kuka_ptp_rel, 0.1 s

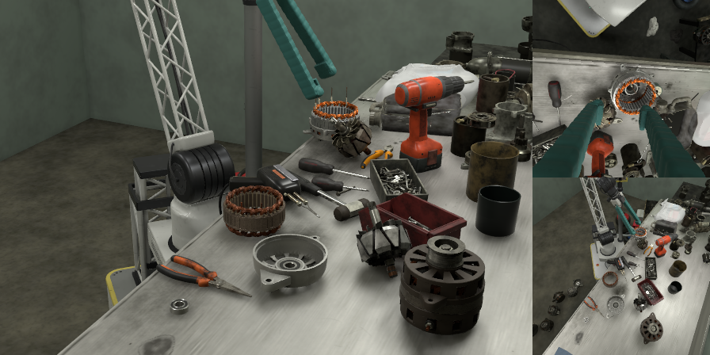R joints -16 -31 122 27 75 -32, 292 251 182, 12 49 -87, -71 65 27, 76. Torso joints 148. Camera 1947 -485 715, -86 31 -41, 34 94 0

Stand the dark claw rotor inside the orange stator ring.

PTP_REL {A1 -1.16, A2 -1.04, A3 0.41, A4 -1.83, A5 -2.13, A6 -7.28}
GRIP(49.6)
